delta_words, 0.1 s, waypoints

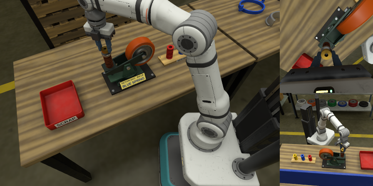R -183 509 601, 0 100 1, 95 0 -32, 35. Base. Camera 741, -5 82 57, 100 6 0

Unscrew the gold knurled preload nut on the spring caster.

R down 1 near 1 ccw 32 tipright 1 close 9 B500500500
